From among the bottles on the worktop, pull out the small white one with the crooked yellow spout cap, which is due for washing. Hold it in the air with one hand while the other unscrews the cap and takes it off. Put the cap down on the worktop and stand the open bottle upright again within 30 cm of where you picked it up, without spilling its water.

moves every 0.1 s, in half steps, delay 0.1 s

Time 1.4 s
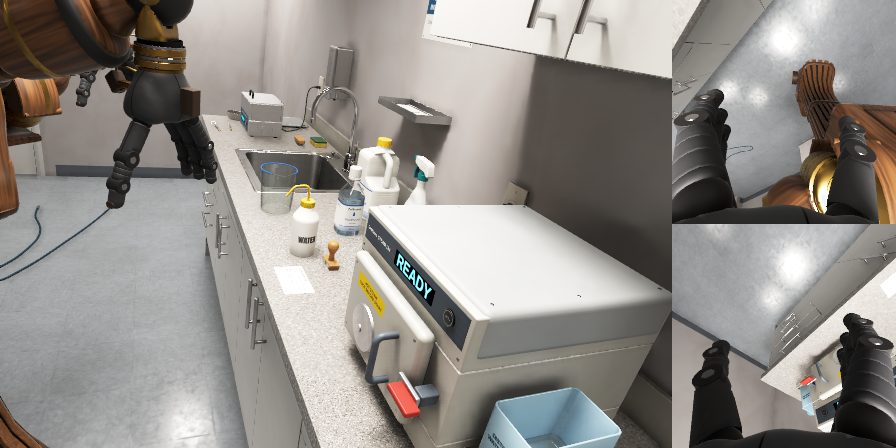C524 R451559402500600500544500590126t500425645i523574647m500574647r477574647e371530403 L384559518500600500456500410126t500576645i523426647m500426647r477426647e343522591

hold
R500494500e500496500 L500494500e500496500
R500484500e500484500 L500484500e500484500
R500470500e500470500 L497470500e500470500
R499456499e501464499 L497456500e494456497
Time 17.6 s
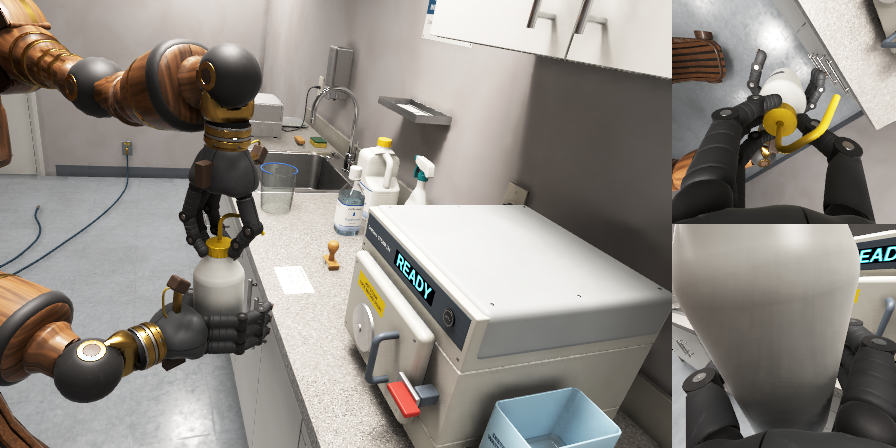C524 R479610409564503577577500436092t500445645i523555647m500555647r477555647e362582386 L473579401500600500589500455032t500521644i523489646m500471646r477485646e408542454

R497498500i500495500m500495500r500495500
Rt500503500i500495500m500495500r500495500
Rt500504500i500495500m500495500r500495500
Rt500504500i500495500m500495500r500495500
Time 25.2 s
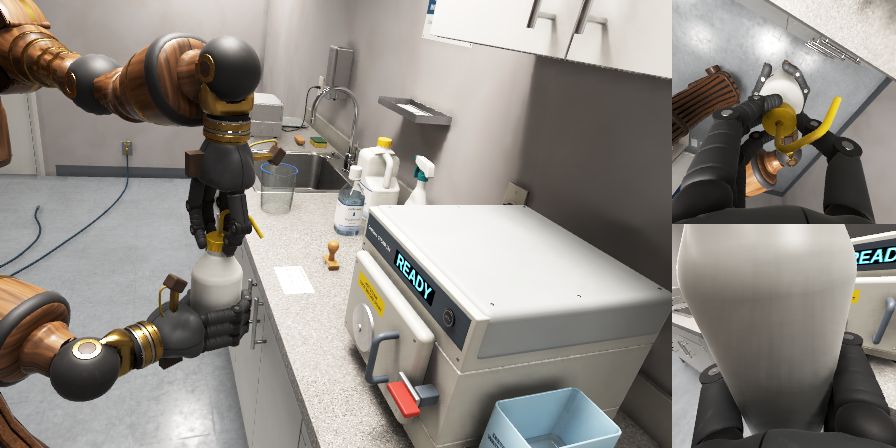C524 R478610409564502577577500436019t500477642i523514644m500514644r477513643e361585387 L473578401500600500565500424032t500520644i523489646m500471646r477486646e408540454

hold
L496488499
R497498497 L497478497
L506468511499504501500
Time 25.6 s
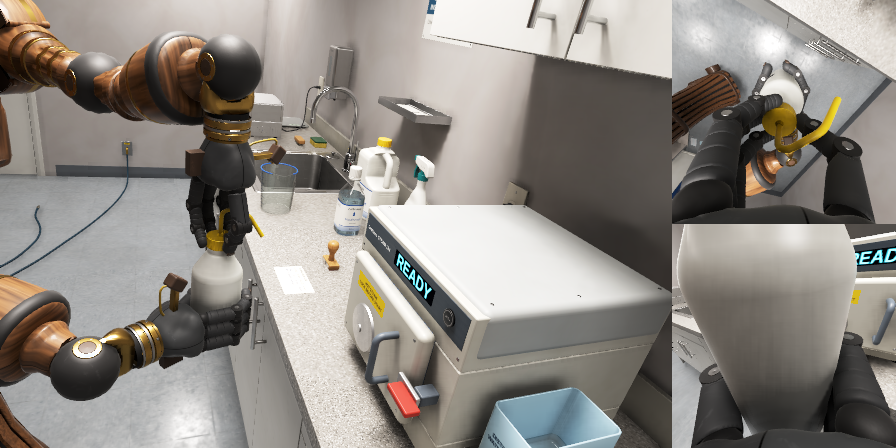C524 R478610409564502577577500436019t500477642i523514644m500514644r477513643e361585387 L472576401500600500565500424032t500520644i523489646m500471646r477486646e408539454

L518466533497508503500
L534498561497514506500
L543536580496520507500
R499498501 L543564583495520509500
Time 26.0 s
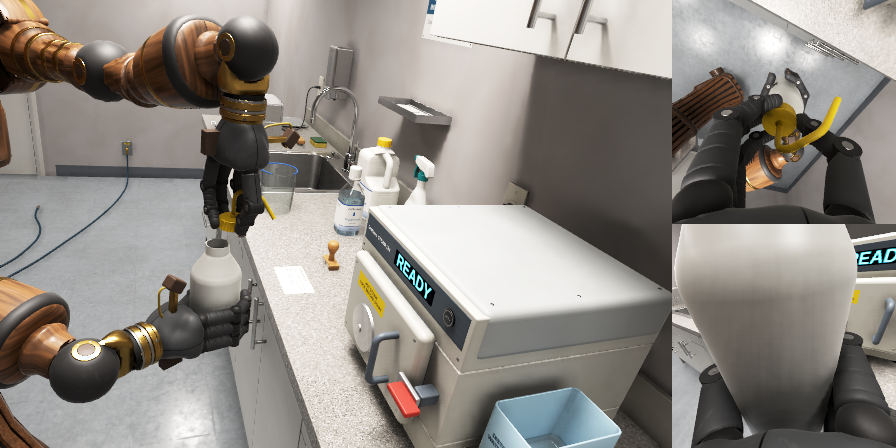C524 R477610409564501577577500436019t500477642i523514644m500514644r477513643e361586387 L477572408498600499560501420032t500520644i523489646m500471646r477486646e411535458

R501500499 L540576578495520509500
L533580576496520507500
L527580579496520504500
L521580584497522503500
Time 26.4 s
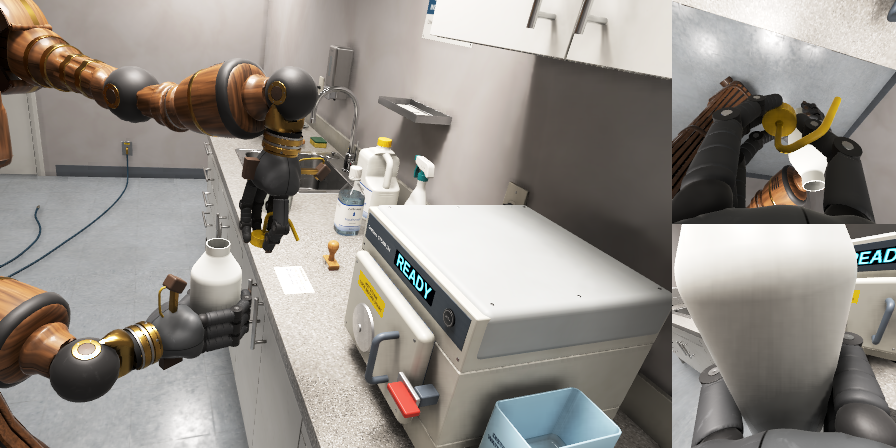C524 R478610409564502577577500436019t500477642i523514644m500514644r477513643e360586387 L486588425491599496547501412032t500520644i523489646m500471646r477486646e417547468

L517578588499522501500
L512578590499522501500
L507576590499524501500
R499496501 L505574592499528499500
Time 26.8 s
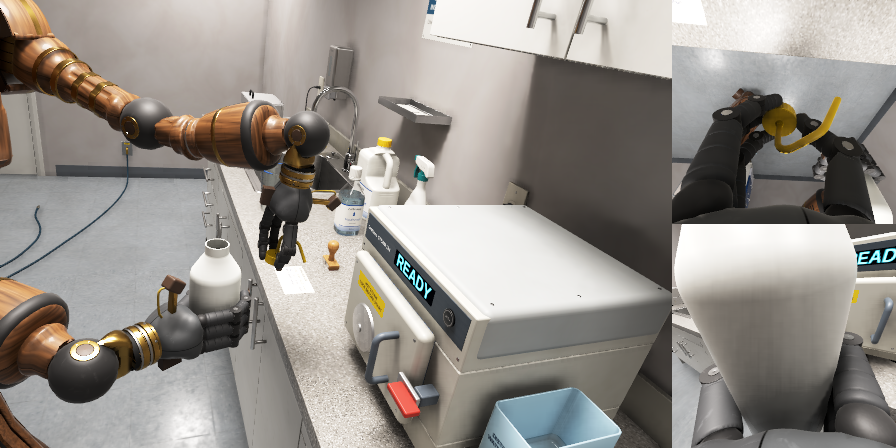C524 R477610408564502577577500436019t500477642i523514644m500514644r477513643e360586387 L490606444488599496531500405032t500520644i523489646m500471646r477486646e419562479

R501496501 L510574593498534496500
L518576590498542493500
L525578585498548490500
L527576574500550489500
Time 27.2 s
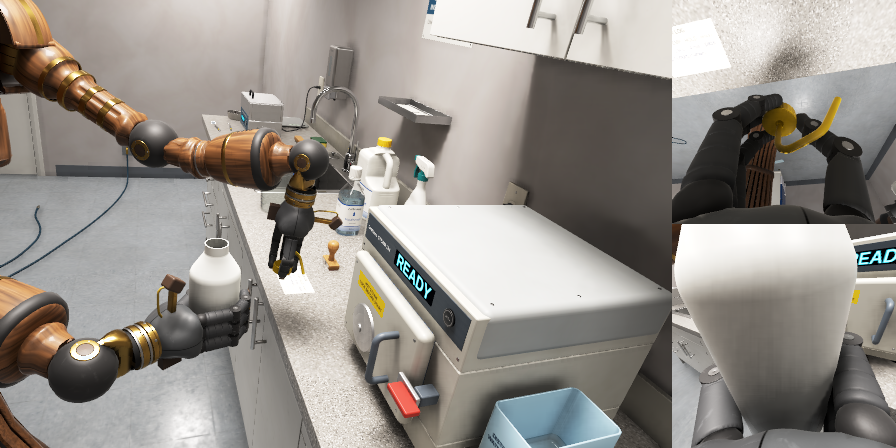C524 R477610409564501577577500436019t500477642i523514644m500514644r477513643e361585387 L492621462489599497510498400032t500520644i523489646m500471646r477486646e418575491

L528572561501550487500
L525568544501542487500
L520564532501532490500
L512554516501518493500
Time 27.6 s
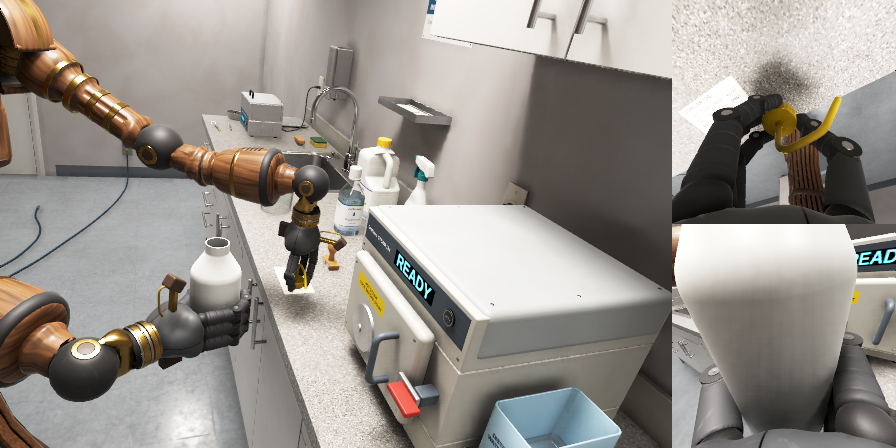C524 R477610409564502577577500436019t500477642i523514644m500514644r477513643e360586387 L500640478497600500470499405032t500520644i523489646m500471646r477486646e418578498

Ri500490497r500492499 L506542505
L501528501t500473487m500523492
L499516499
L497506497500498500500
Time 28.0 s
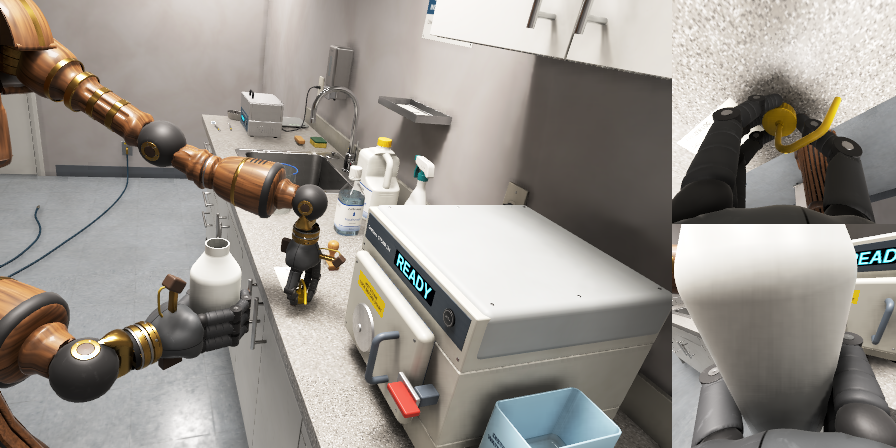C524 R477610409564502577577500436019t500477642i523514644m500514644r477514644e360586387 L502650480500600500462500407032t500521644i523489646m500471646r477486646e419575497

R499496501r500490496
L499498501
R500498497 L500498500
Rr500492498 L500502497t500479492i500507498m500518495r500513495
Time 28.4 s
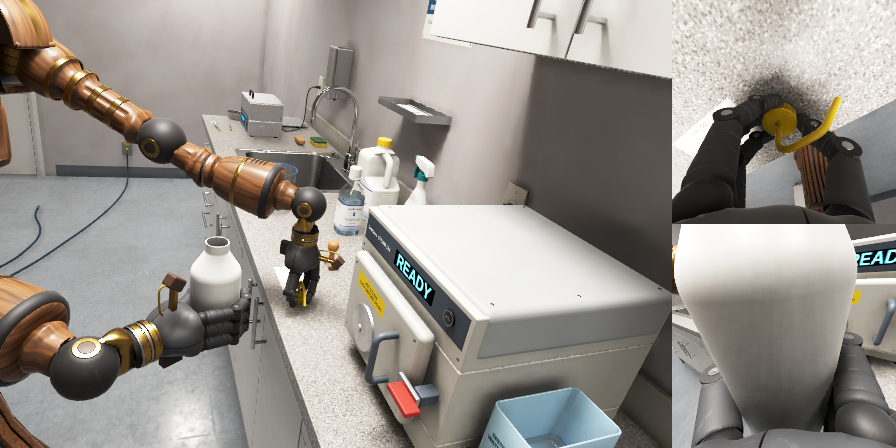C524 R477609409564501577577500436019t500477642i523514644m500514644r477513644e361586387 L501651480500600500463500407032t500521644i523489646m500471646r477486646e419574497

Lt500493498i500502499m500506499r500504499
Lt500501500i500499500m500499500r500499500
Lt500502500i500498500m500498500r500498500
Lt500503500i500496500m500497500r500497500
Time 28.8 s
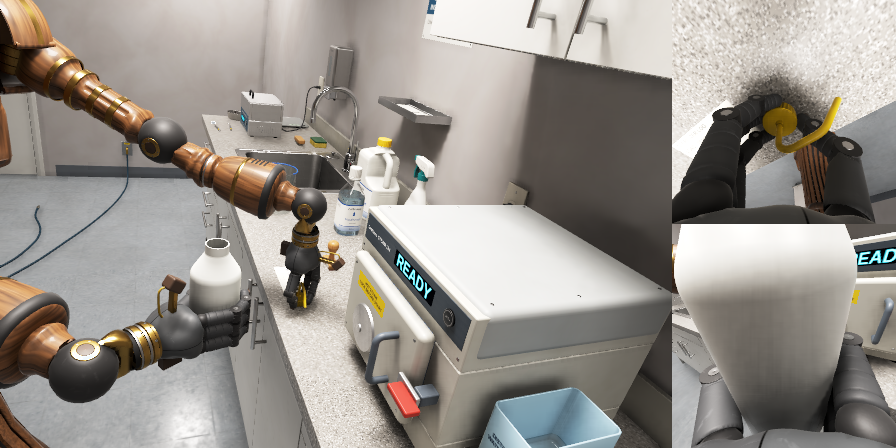C524 R477610408564501577577500436019t500477642i523514644m500514644r477514644e360586387 L502651480500600500463500407035t500522645i523489646m500470646r477485647e419574497

Lt500503500i500495500m500496500r500496500
Lt500511500i500480500m500489500r500484500
Lt500513500i500477500m500491500r500481499
Lt500513500i500477500r500482499
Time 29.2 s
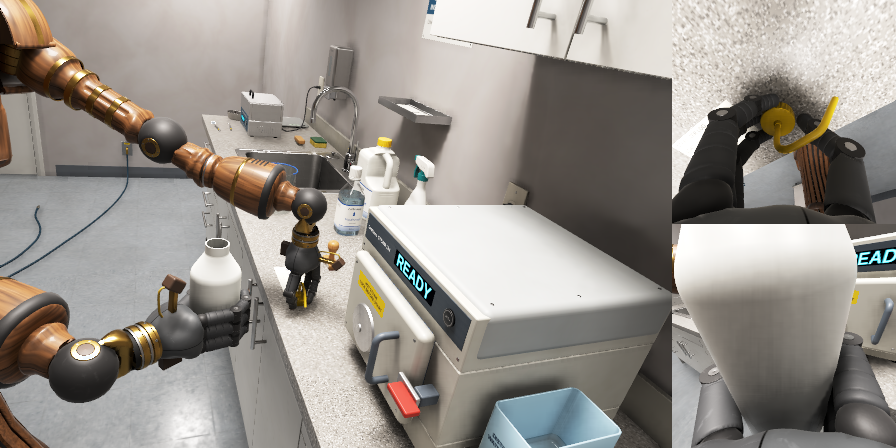C524 R478610408564502577577500436019t500477642i523514644m500514644r477514644e361586387 L502651480500600500463500407044t500526645i523483646m500464646r477479647e420574497

R499496504 L496498504t500510499i500483499m500497500r500487499
Lt500504500i500498500m500503500r500499500
R502498504 L500498506t500498500i500504501m500506500r500504501
Lt500496501i500505501m500510500
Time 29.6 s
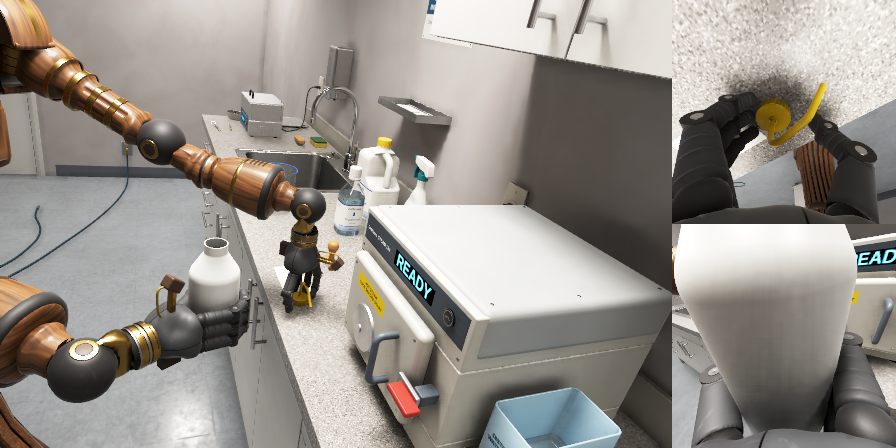C524 R477610408564501577577500436019t500477642i523514644m500514644r477514644e360585386 L501651480500600500463500407062t500538644i523461646m500458646r477462646e419575497

Li500505500m500505500r500504500
Lt500497500m500505500r500503500
L499500499t500495499m500502500
Lt500488497i500506499m500506499r500506499
